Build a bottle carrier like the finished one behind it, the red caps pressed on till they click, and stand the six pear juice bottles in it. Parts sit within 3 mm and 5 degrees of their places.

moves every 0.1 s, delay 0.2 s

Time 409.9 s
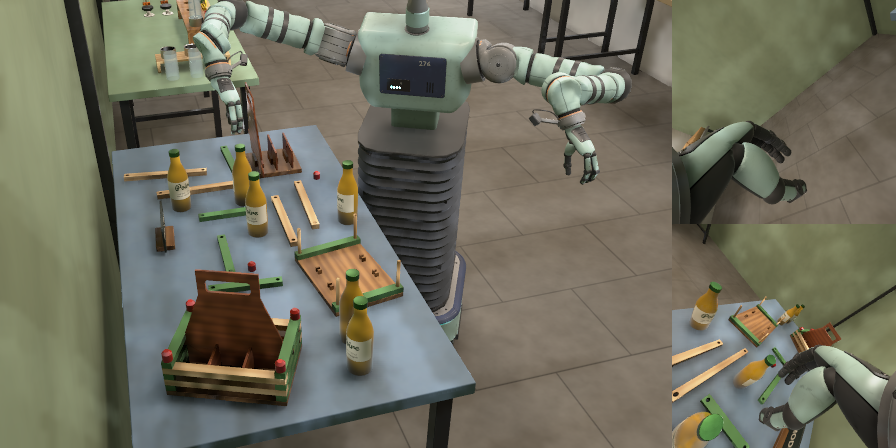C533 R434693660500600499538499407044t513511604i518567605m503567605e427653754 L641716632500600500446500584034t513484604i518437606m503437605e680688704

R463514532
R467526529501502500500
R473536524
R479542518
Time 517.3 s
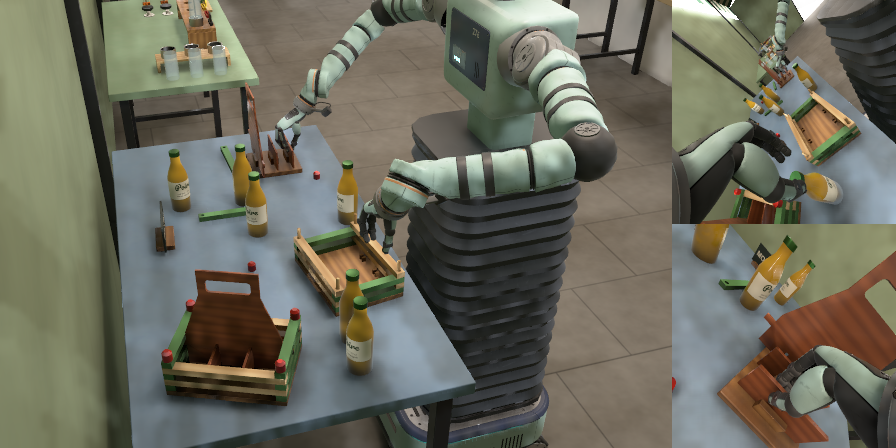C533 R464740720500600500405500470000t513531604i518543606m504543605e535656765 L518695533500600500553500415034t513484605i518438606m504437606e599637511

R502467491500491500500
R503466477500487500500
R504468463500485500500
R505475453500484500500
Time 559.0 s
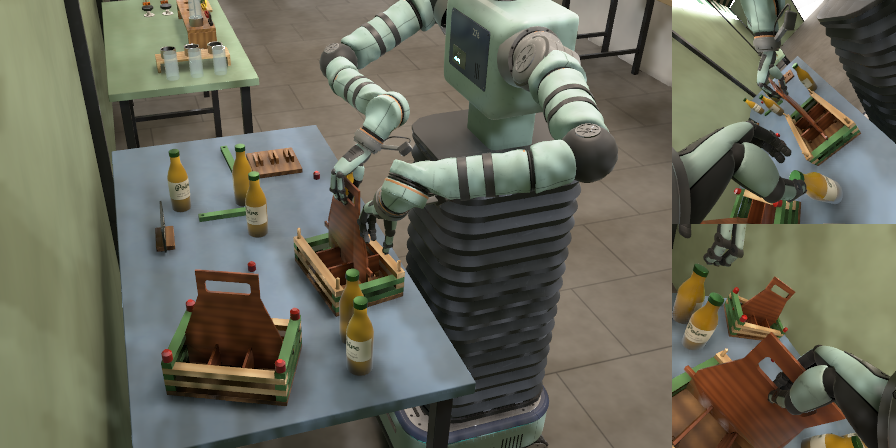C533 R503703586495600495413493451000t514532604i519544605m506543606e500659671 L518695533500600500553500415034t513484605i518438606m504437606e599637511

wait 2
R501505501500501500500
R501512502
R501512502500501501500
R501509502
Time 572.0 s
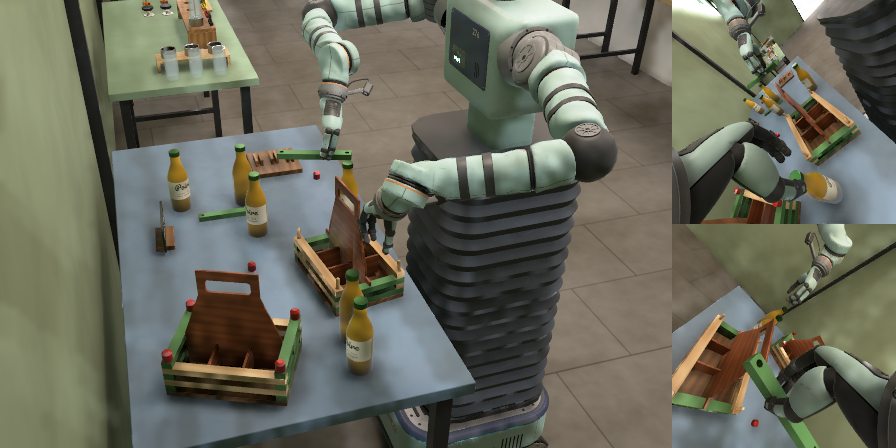C533 R496687604480598501501501400015t514523604i518551605m503551606e489641699 L518695533500600500553500415034t513484605i518438606m504437606e599637511

R530488456499487500500
R530489457499487500500
R530490458499487500500
R528497459499487500500
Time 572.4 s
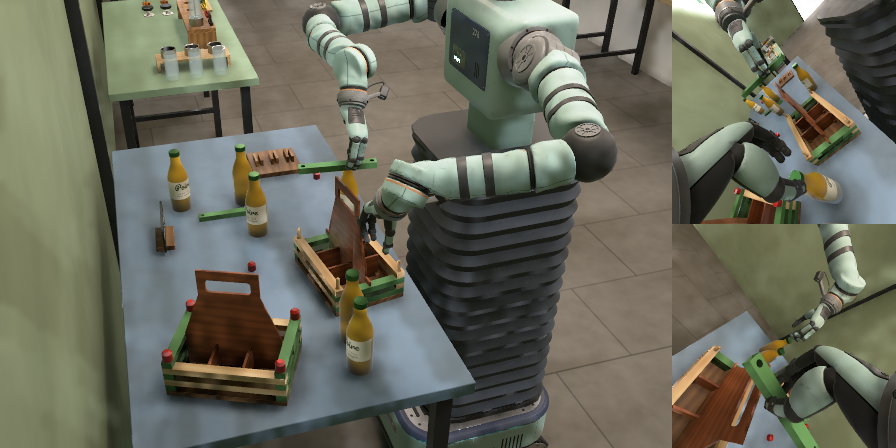C533 R509682584481598497520501402015t514523604i518551605m503551606e491639679 L518695533500600500553500415034t513484605i518438606m504437606e599637511

R525507463499487500500
R518523474499488500500
R510537486499490500500
R505546494499494500500
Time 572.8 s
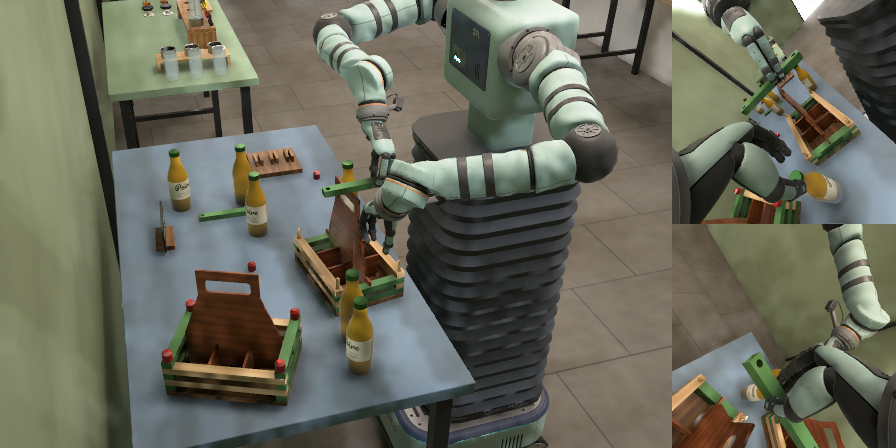C533 R520684569482598494537501407015t514523604i518551605m503551606e497639665 L518695532500600500553500415034t513484605i518438606m504437606e599637511

R503550497
R502549499
R502544500
R502538500
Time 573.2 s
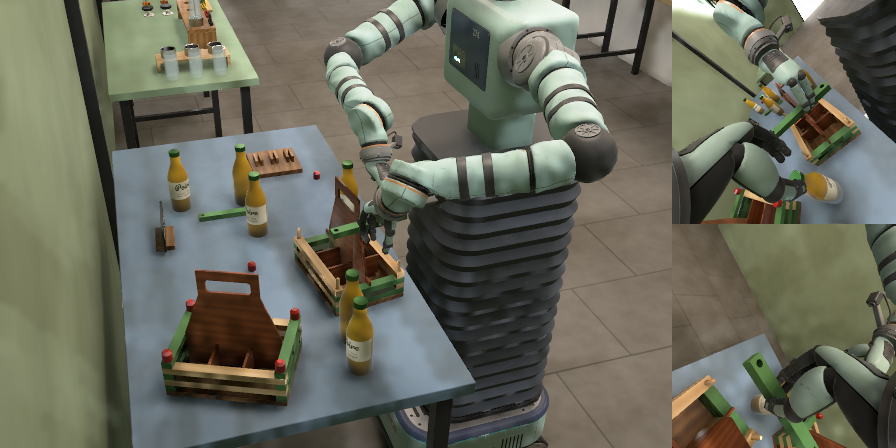C533 R522705565483598492544501410015t514523604i518551605m503551606e503652660 L518695533500600500553500415034t513484605i518438606m504437606e599637511

R501532501e510512495
R501525501e506502494
R500519501e504499494
R500510502e502499496
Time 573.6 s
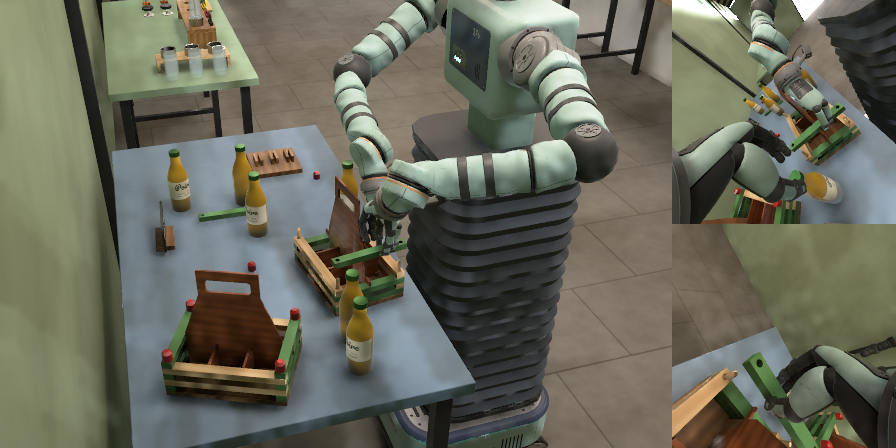C533 R522723565482598492544500410015t514523604i518551605m503551606e509661658 L518695533500600500553500415034t513484605i518438606m504437606e599637511

hold
hold
hold
hold
hold
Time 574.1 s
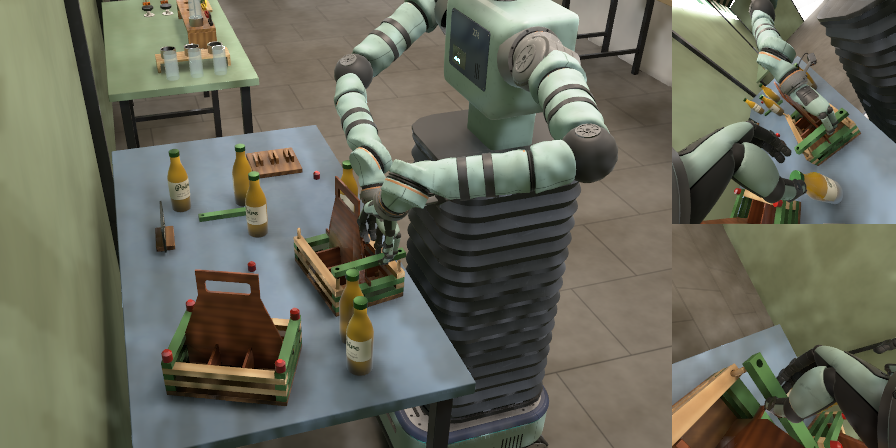C533 R522726565482598492544500410015t514523604i518551605m503551606e509661658 L518695533500600500553500415034t513484605i518438606m504437606e599637511

R501498502
hold
R500498502
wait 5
R502501501500498503500
R502504501500496504500
R502507501500497503500
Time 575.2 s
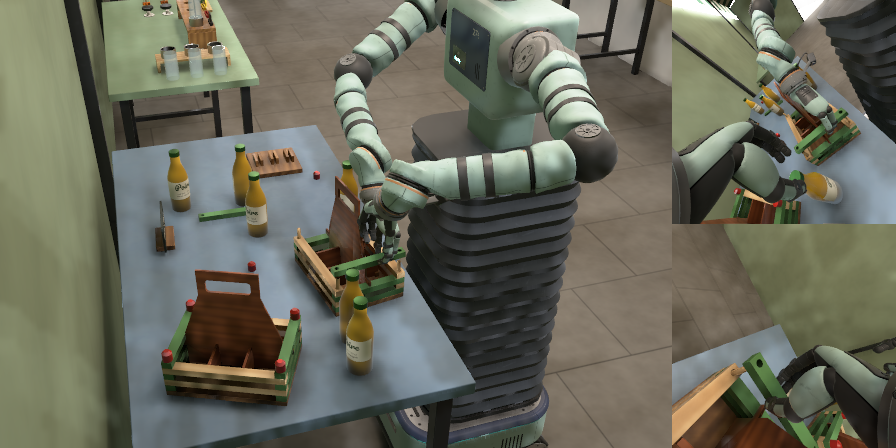C533 R522726565482598492544500410015t514523604i518551605m503551606e509661658 L518695533500600500553500415034t513484605i518438606m504437606e599637511

R501508502
R501505502
hold
hold
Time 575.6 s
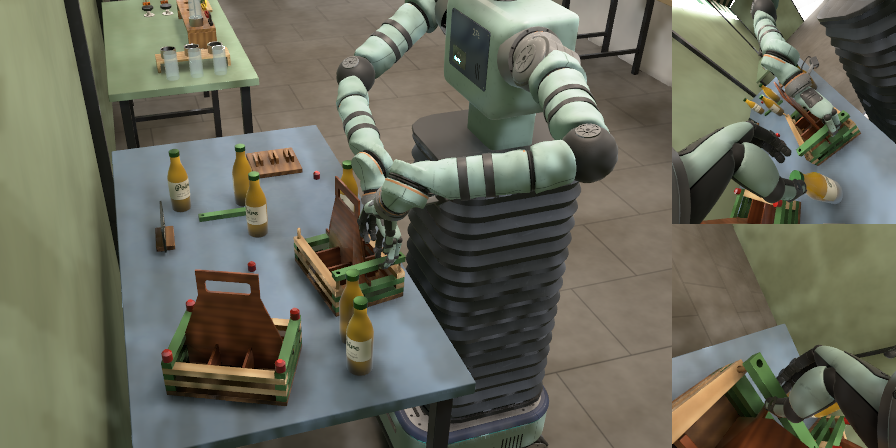C533 R522729565479597491547503412015t514523604i518551605m503551606e510662657 L518695533500600500553500415034t513484605i518438606m504437606e599637511

hold
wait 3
R501495501
R501493501
R501492501
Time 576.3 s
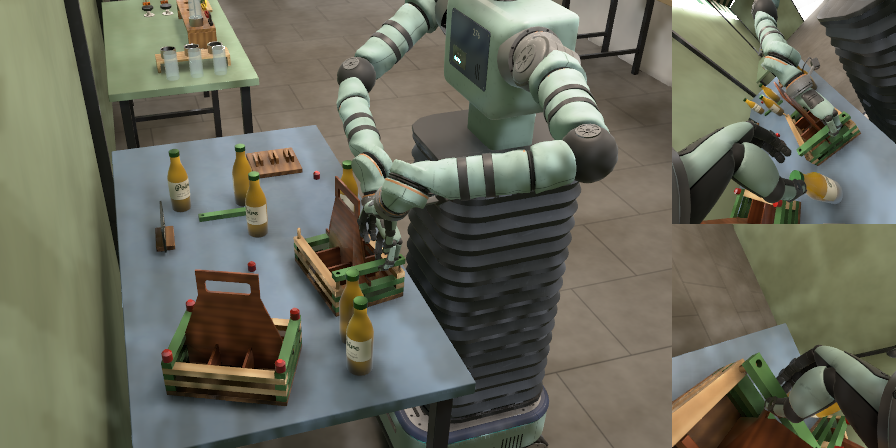C533 R522730565479597491547502412015t514523604i518551605m503551606e511662657 L518695533500600500553500415034t513484605i518438606m504437606e599637511

R501493501
R501495502
hold
hold
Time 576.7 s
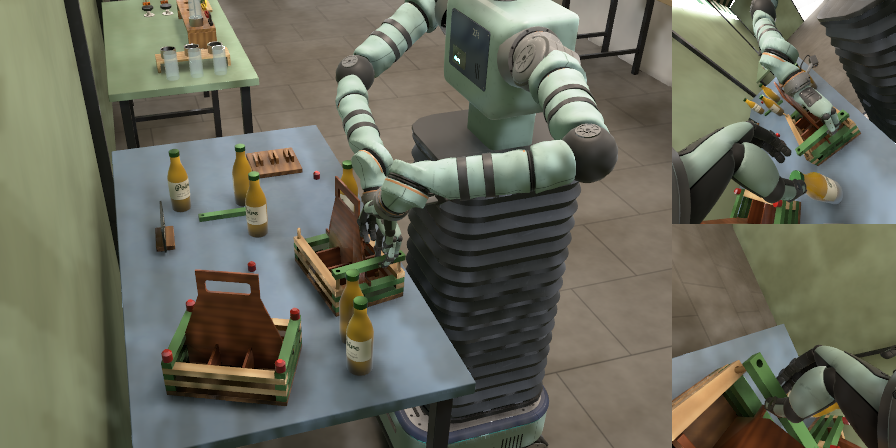C533 R522728565479597491547502412015t514523604i518551605m503551606e510661657 L518695533500600500553500415034t513484605i518438606m504437606e599637511

hold
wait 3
R501503501
R501508501
R501505501
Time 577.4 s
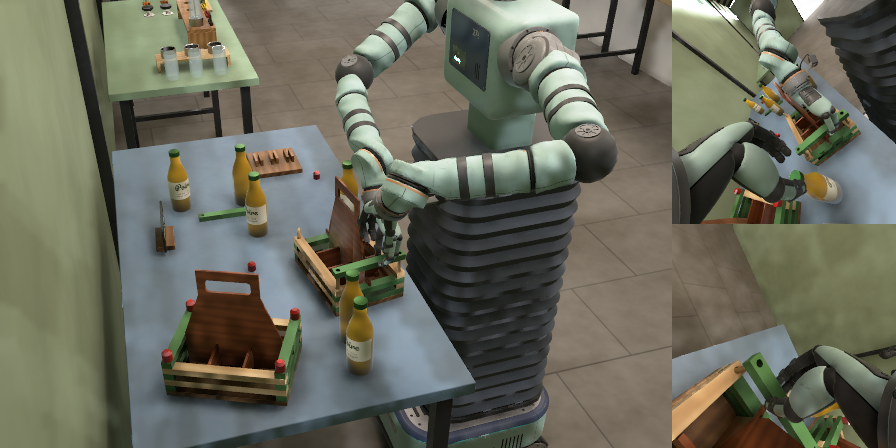C533 R522728565479597491547502412015t514523604i518551605m503551606e509661657 L518695533500600500553500415034t513484605i518438606m504437606e599637511

hold
hold
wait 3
R501505502
R501510502
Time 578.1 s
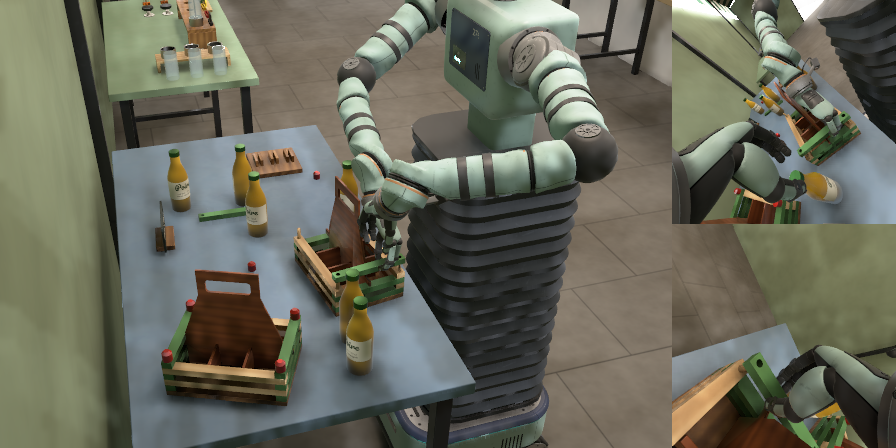C533 R522730565479597491547502412015t514523604i518551605m503551606e511662657 L518695533500600500553500415034t513484605i518438606m504437606e599637511

R501510501
R501509501
hold
R501500502
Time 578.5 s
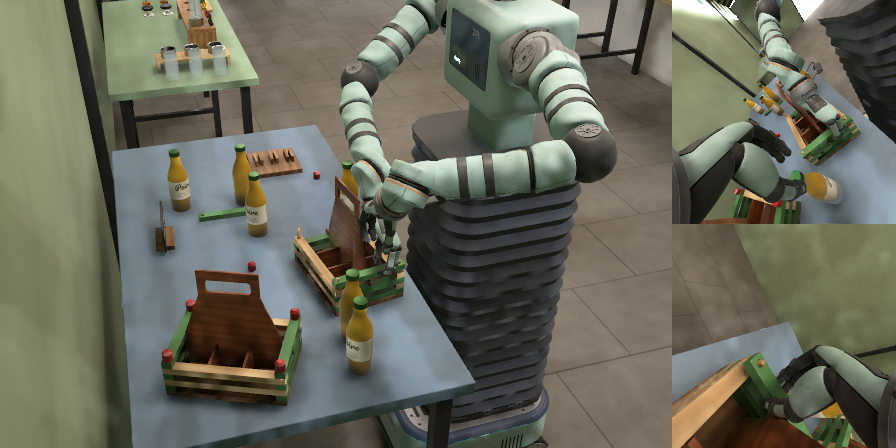C533 R522734565479597491547503412015t514523604i518551605m503551606e512665656 L518695533500600500553500415034t513484605i518438606m504437606e599637511

hold
hold
Rt501512497i500492497m500495498
R501497501t500504499i500497499m500498499
Rt500499500i500501500m500501500
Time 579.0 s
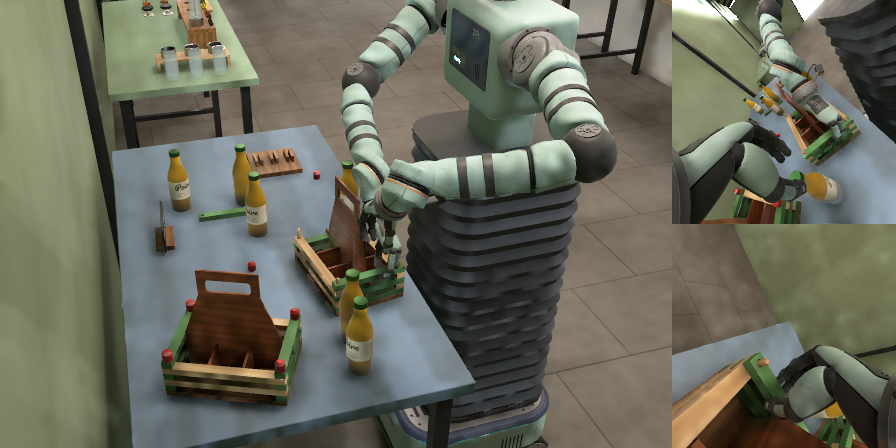C533 R522735565479597491547502412015t514523604i518551605m503551606e513666656 L518695533500600500553500415034t513484605i518438606m504437606e599637511

Rt500499500m500502500
Rt500499500i500502500m500502500
Rt500498500i500502500m500503500
Rt500495500i500507500m500507500
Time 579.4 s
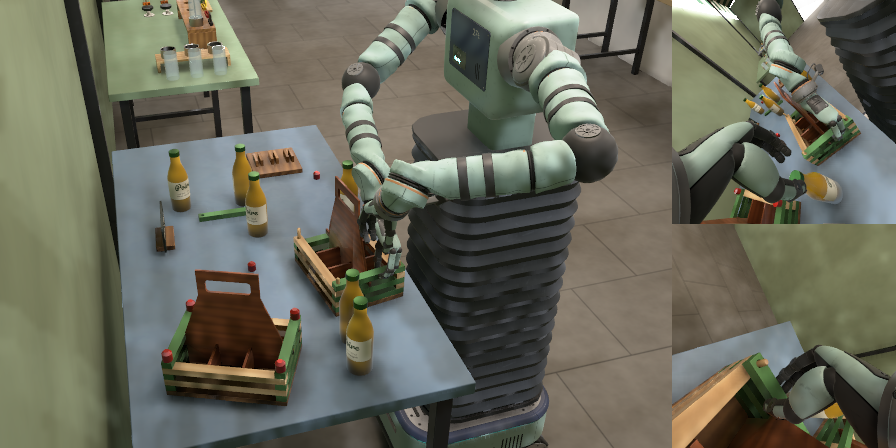C533 R522735565479597491547502412019t513521605i518553605m503552606e513665656 L518695533500600500553500415034t513484605i518438606m504437606e599637511

Rt500493500i500509500m500510500
Rt500495500
Rt499498500
R500497502t499501500m500501500
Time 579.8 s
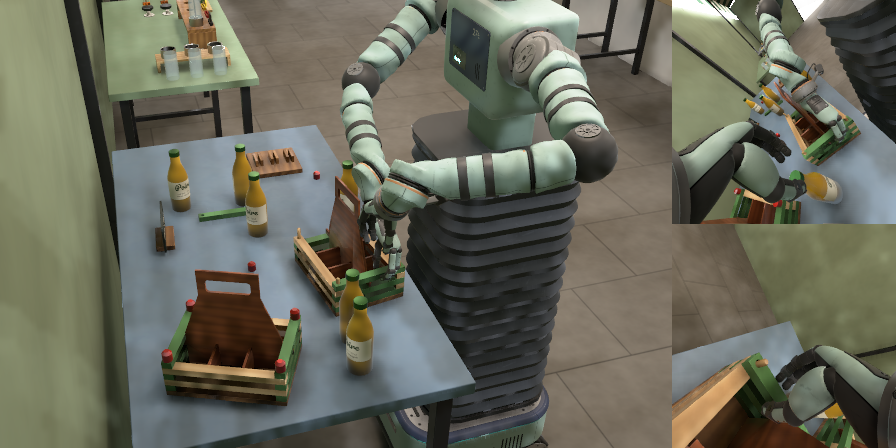C533 R522735565479597491547502412031t513516605i518560605m503560606e513665656 L518695533500600500553500415034t513484605i518438606m504437606e599637511

R500489502t499495500i500506500m500505500
R501478502500501500500t500491500i500510500m500510500
R500467505500504499500t500491500
R499460511501507498500
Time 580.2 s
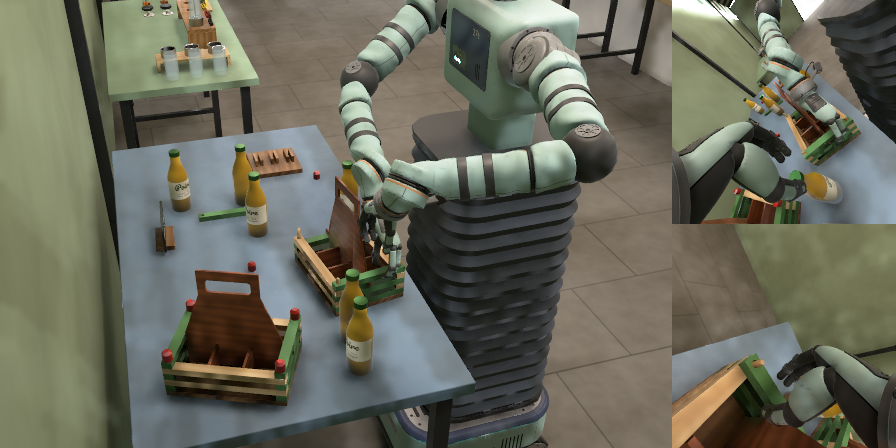C533 R522731565479597491547502412043t512512605i518567606m503567606e511663657 L518695533500600500553500415034t513484605i518438606m504437606e599637511

R496458523501508498500
R494461534500509498500i500501500
R492470543501509498500
R491478548501510497500
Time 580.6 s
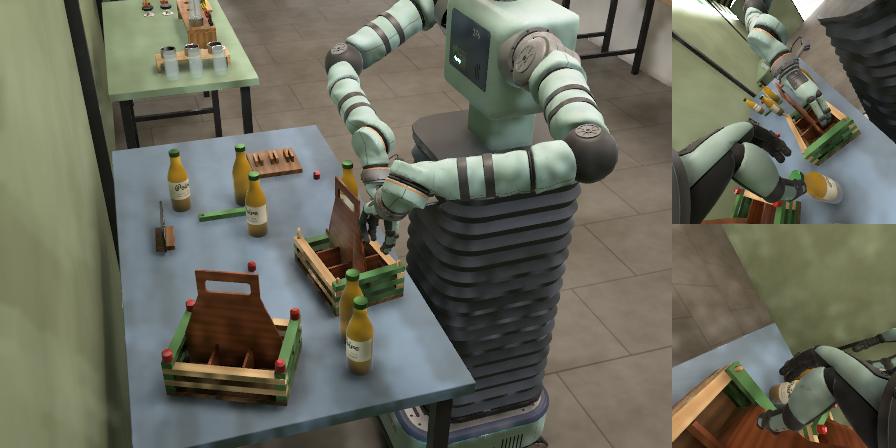C533 R521716572480598494538502407053t512506605i518572605m503573606e503656663 L518695532500600500553500415034t513484605i518438606m504437606e599637511

R490485551501510497500
R490491552501509497500
R489494553501509497500
R487496553501510498500
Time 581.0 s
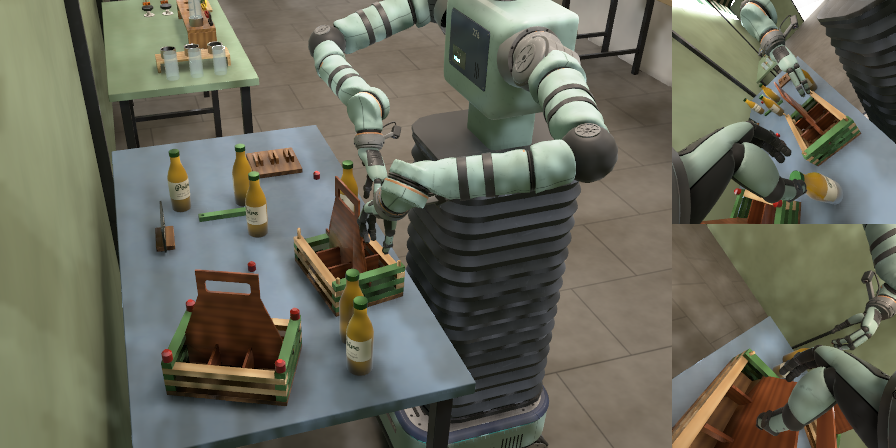C533 R516707592483598497524501403054t513506605i518572605m503573606e493652681 L518695533500600500553500415034t513484605i518438606m504437606e599637511

R484497553501510498500
R482497552501509497500
R478497550501509497500
R475498548501510498500
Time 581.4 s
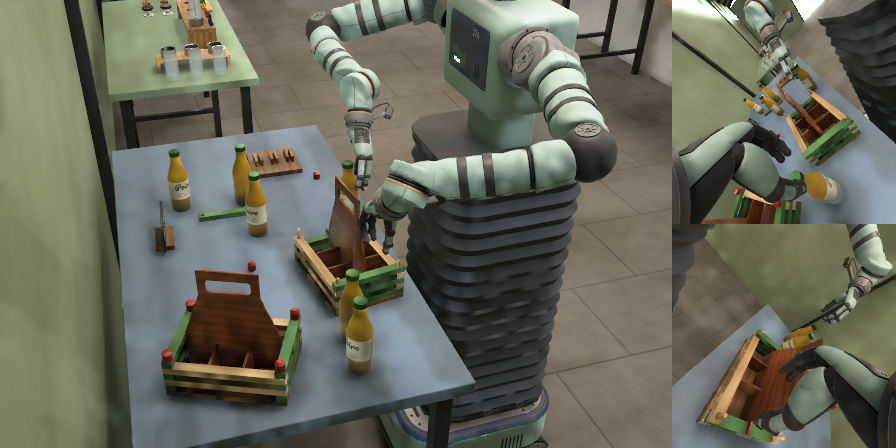C533 R510705615486599499510501400054t513506605i518572605m503573606e491650704 L518695533500600500553500415034t513484605i518438606m504437606e599637511

R471498546500510498500
R468497543500510497500
R465496540500510497500
R462496537500509498500
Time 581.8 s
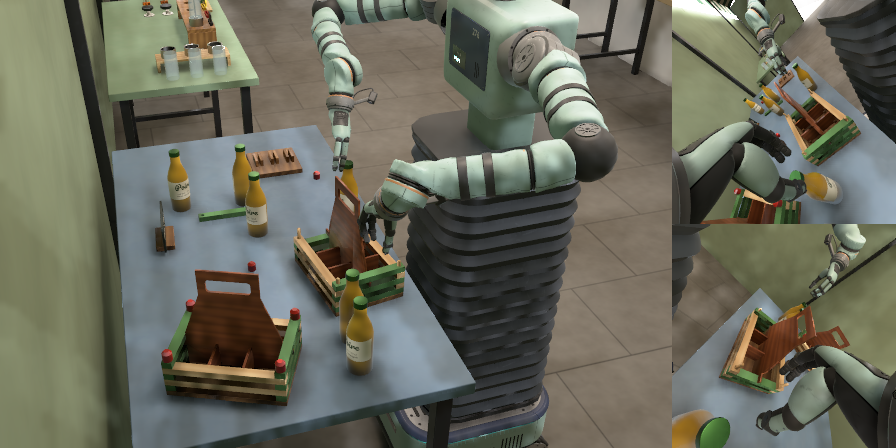C533 R496704637490600501493500400054t513506605i518572605m503573606e496643731 L518695533500600500553500415034t513484605i518438606m504437606e599637511

R459496533500509498500
R456497530500510498500
R454497527500510498500
R452496524500510499500
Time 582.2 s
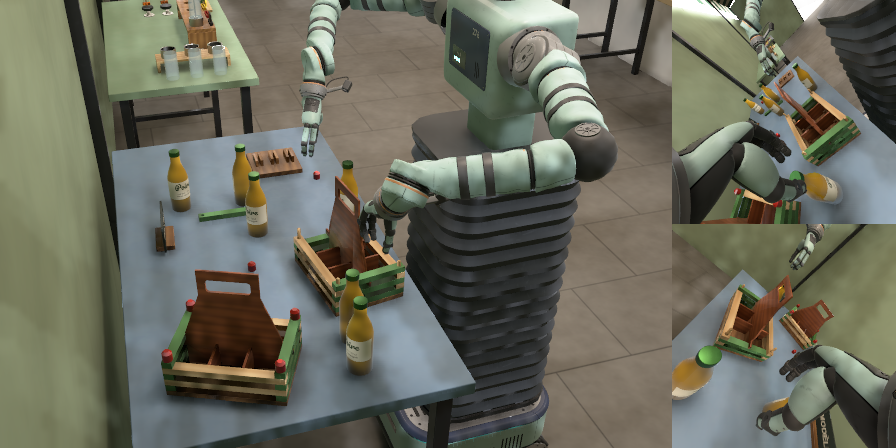C533 R481703650494600502481500402054t513506605i518572605m503573606e500637740 L518695533500600500553500415034t513484605i518438606m504437606e599637511

R452496523499510499500
R453497522499509498500
R456499521499509499500
R459500519499508499500
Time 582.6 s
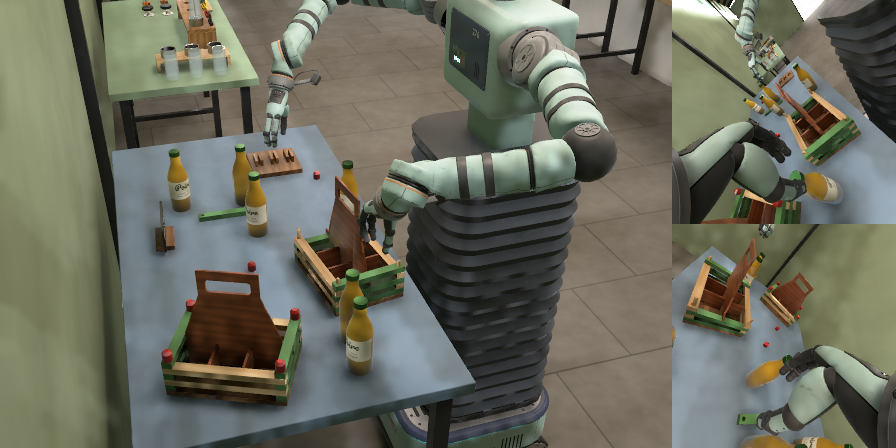C533 R460702661497600501466500406054t513506605i518572605m503573606e501633742 L518695533500600500553500415034t513484605i518438606m504437606e599637511

R464501517499507499500
R470504514500506500500
R479508510500505500500
R487510507500504500500
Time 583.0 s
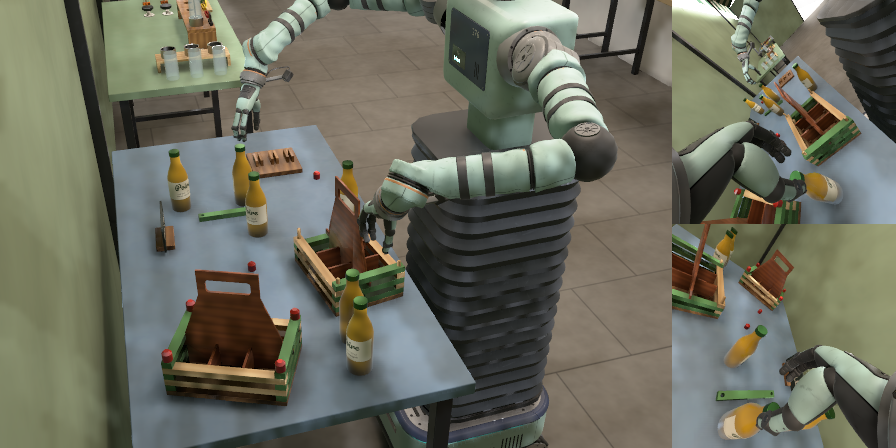C533 R442703669500600500456500410054t513506605i518572605m503573606e500636740 L518695533500600500553500415034t513484605i518438606m504437606e599637511

R494507504
hold
hold
hold
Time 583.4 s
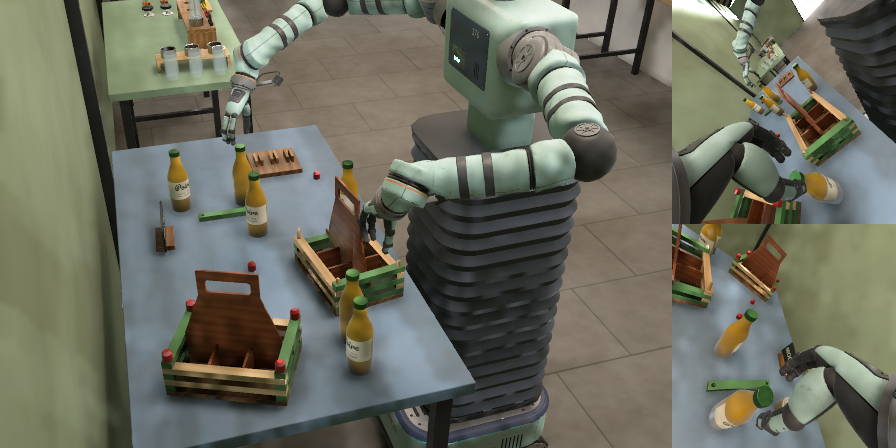C533 R436707671500600500452500412054t513506605i518572605m503573606e499640737 L518695533500600500553500415034t513484605i518438606m504437606e599637511

hold
hold
R501499499
hold
hold
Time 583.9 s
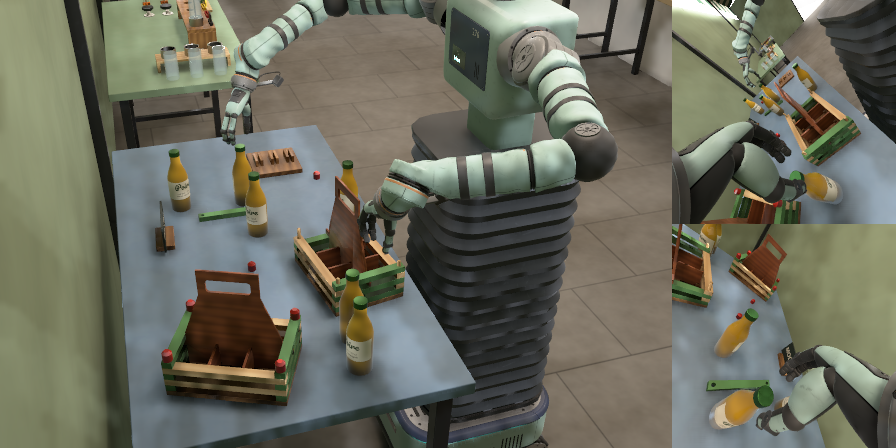C533 R437707671500600500452500412054t513506605i518572605m503573606e499640737 L518695533500600500553500415034t513484605i518438606m504437606e599637511

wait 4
R502506501500501500500t500505500i500495500m500494500e498501497
R502514500t500511500i500489500m500489500
R501519500t500512500i500489500m500488500
R500520501t500511500i500488500m500487500
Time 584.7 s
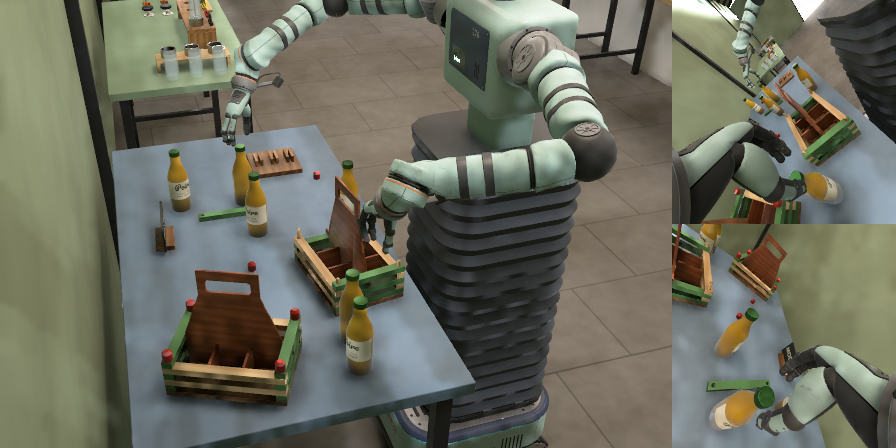C533 R437708671500600500451500413053t513507605i518572605m503572606e498640737 L518695533500600500553500415034t513484605i518438606m504437606e599637511

R501516501t500510500i500489500
R501509501500500500500t500509500i500494500m500494500
R502504501t500504500i500495500m500496500
Rt500500499m500498499
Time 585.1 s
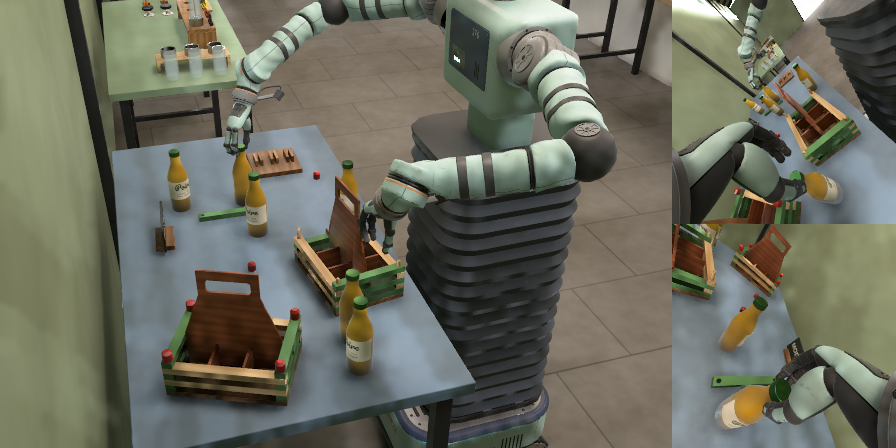C533 R437717670500600500451500413025t513520605i518557606m503557606e498645735 L518695533500600500553500415034t513484605i518438606m504437606e599637511

Rt501507497i500492497m500496498
Rt501514495i499489496m501495497
Rt501511497i499493498m500497499
Rt501512497i499493498
